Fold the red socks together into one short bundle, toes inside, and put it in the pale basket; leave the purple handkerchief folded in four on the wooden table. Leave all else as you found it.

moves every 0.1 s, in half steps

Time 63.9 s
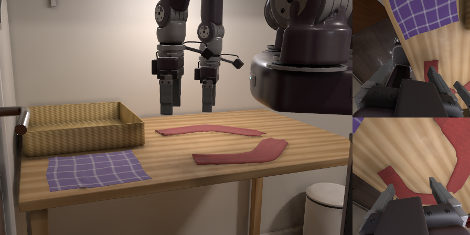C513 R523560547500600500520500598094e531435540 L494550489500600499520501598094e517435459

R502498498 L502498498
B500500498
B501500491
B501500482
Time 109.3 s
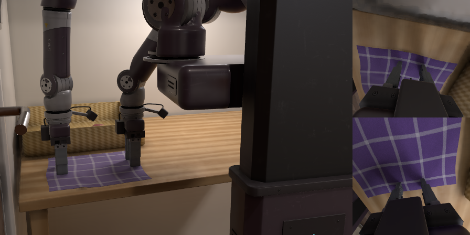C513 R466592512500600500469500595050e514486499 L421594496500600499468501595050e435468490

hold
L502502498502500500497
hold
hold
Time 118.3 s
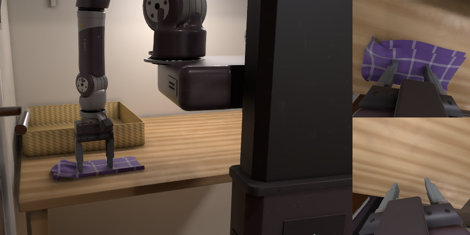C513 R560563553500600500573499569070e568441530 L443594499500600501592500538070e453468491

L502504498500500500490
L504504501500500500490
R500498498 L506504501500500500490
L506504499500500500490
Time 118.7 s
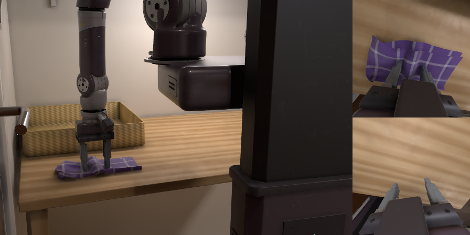C513 R560563552500600500573499569070e568441530 L443594500500600500593500538050e453467492

L506504499500500500490
L506504499500500500490
L506504499500500500490
L506504499500500500490
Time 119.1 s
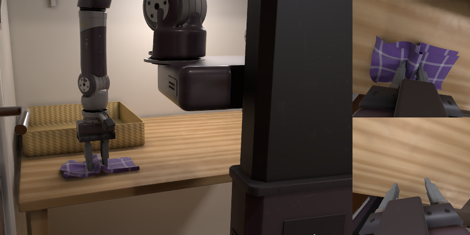C513 R560563552500600500573499569070e568441530 L444594500500600500592500538030e453467492

L506504501500500500490
L506504501500500500490
L504504499500500500490
L502504498500500500490
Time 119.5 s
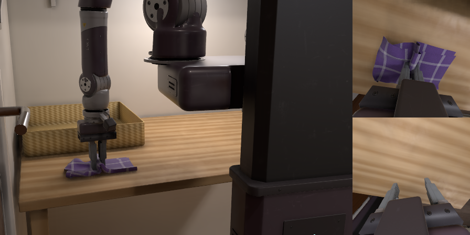C513 R560563552500600500573499569070e568441530 L445594500500600500592500538012e453467493

L502504498500500500493
L502504498500500500494
L502504498500500500495
L504500499500500500495
L510486501500500500495
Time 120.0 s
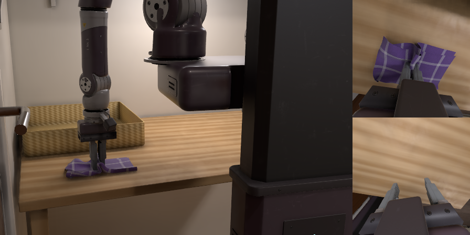C513 R560563552500600500573499569070e568441530 L445594500500600500592500538011e454467493

L518466505
L529440510
L540422514
L550418519
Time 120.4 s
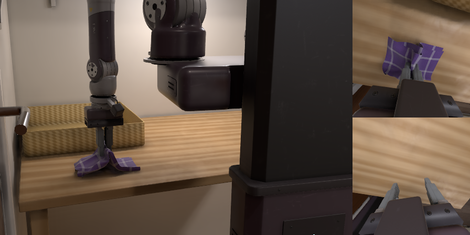C513 R560563552501600500573499569070e568441530 L450582502499600501592500538010e459456494

L559422523
L573436529e568442506
L582448532e579456501
L586458535
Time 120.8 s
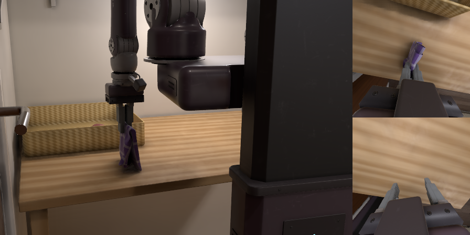C513 R560563553501600500573499569070e568441530 L465569508499600500592501538010e473443496

L584464532500500498500
L569474526
L548482517
L525490508
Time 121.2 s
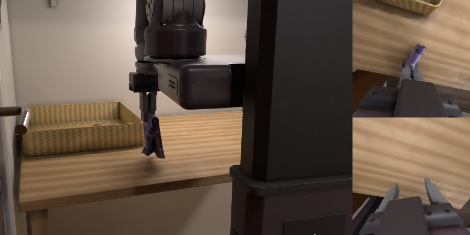C513 R560563553500600500573499569070e568441530 L479563514499600500592501538010e484438497

L510496501
hold
hold
hold
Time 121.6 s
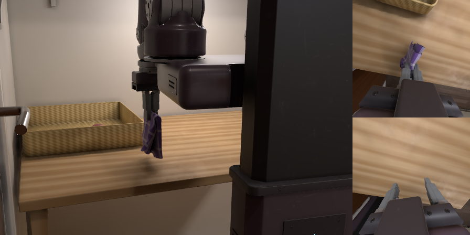C513 R560563552500600500573499569070e568441530 L480562514500600500592500538010e485438497

hold
hold
L500500500
hold
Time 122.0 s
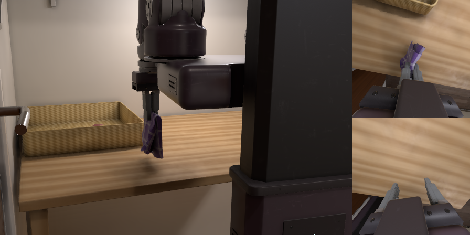C513 R560563552500600500573499569070e568441530 L480563515500600500592500538010e485438497

hold
hold
hold
hold
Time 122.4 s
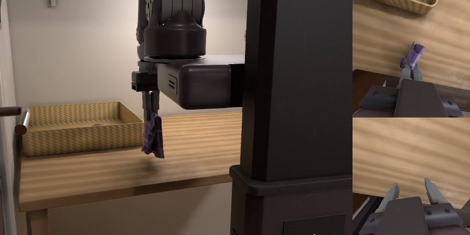C513 R560563552500600500573499569070e568441530 L480563515500600500592500538010e485438497

hold
hold
hold
hold
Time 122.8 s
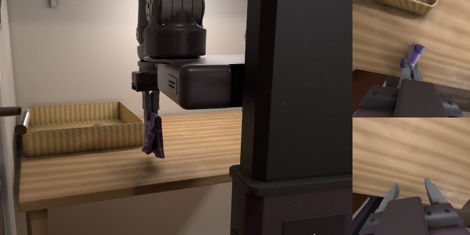C513 R560563552500600500573499569070e568441530 L480563515500600500592500538010e485438497

hold
hold
hold
L481510491
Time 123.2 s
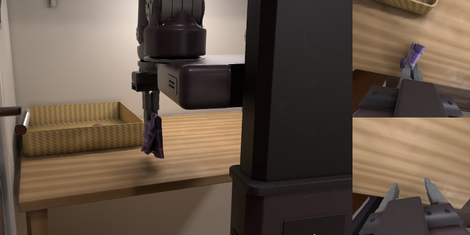C513 R560563552500600500573499569070e568441530 L480563515500600500592500538010e485438497

L462522482
L447530476500500500500
L437532473
L433534472
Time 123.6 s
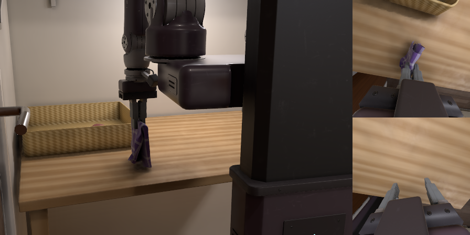C513 R560563553500600500573499569070e568441530 L471568511501600500592499538010e476443498

L436536471
L438538471
L441540473
L443542474
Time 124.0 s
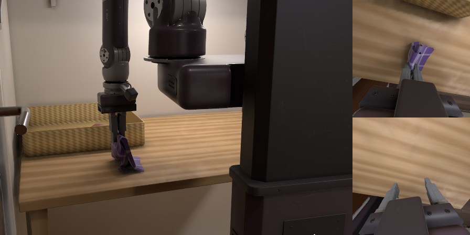C513 R560563552500600500573499569070e568441530 L456577505501600500592499538010e465451495

L447542474
L449542474
L449540476
L457536478
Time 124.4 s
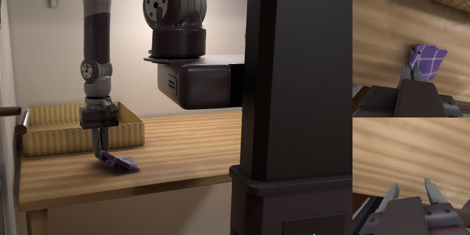C513 R560563552500600500573499569070e568441530 L445586501502600500592498538010e456460491

L464528483
L479516489
hold
L502498498500500502500
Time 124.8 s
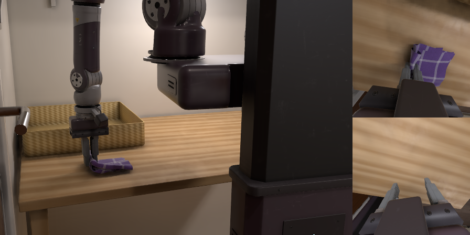C513 R560563552500600500573499569070e568441530 L440590499501600500592499538010e451465490

hold
hold
L493498495500500500517
L481496491500500500524
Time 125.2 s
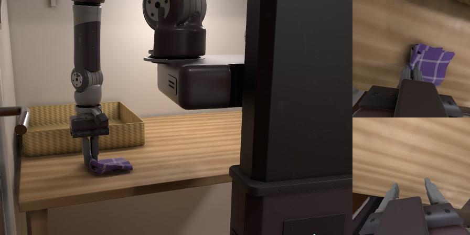C513 R560563552500600500573499569070e568441530 L440590498500600500592500538022e451464490

L472496486
L464496483
L462482482
L466462485500500500509
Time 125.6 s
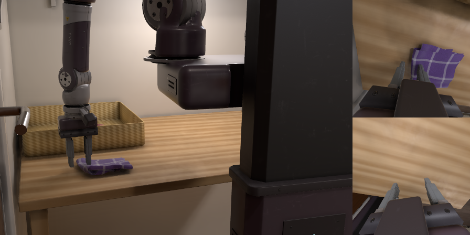C513 R560563552500600500573499569070e568441530 L432589495501600500592499538034e447464486

L488432498
L514410514500500502518
L536402531
L547410539498500500508
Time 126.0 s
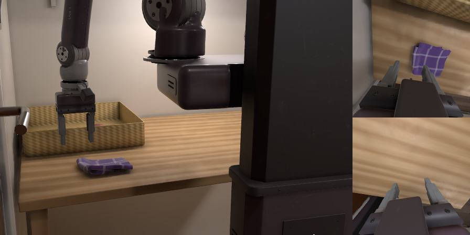C513 R560563552501600500573499569070e568441530 L433572498499600500592500538061e455449484

L542430534
L531450525500500498500
L516472512
hold
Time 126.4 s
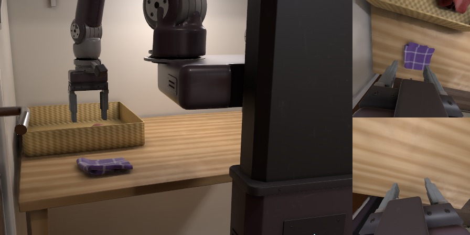C513 R560563553500600500573499569070e568441530 L439561504499600500592501538069e463440484

hold
hold
hold
hold
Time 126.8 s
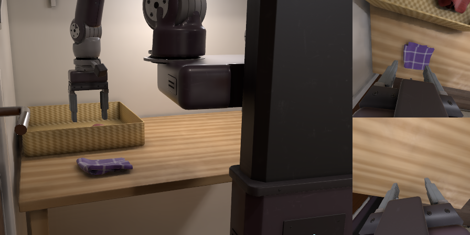C513 R560563553500600500573499569070e568441530 L439561504500600500592500538069e463440485

hold
hold
hold
hold
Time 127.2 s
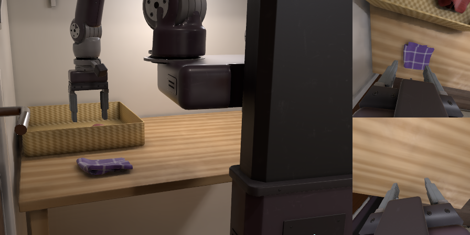C513 R560563552500600500573499569070e568441530 L439561504500600500592500538069e463440485

hold
hold
hold
hold
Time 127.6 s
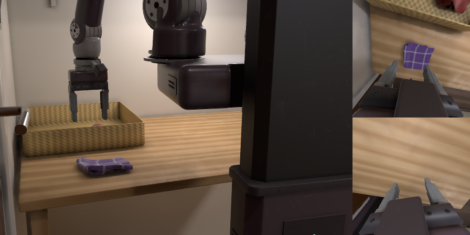C513 R560563552500600500573499569070e568441530 L439561504500600500592500538069e463440485

done
